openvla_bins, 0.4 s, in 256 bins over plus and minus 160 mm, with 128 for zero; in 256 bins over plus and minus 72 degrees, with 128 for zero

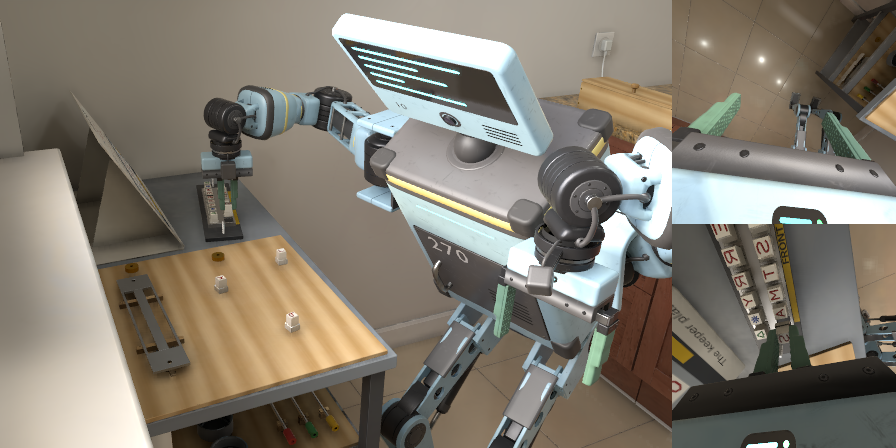R -249 -47 1543, -4 90 43, 97 -7 24, 15. L 248 148 795, -3 90 43, -68 -34 65, 110. Base. Camera 697, 3 -90 -43

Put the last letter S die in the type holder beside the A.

128 133 131 128 128 128 0 128 128 128 128 128 128 255 128 128 128
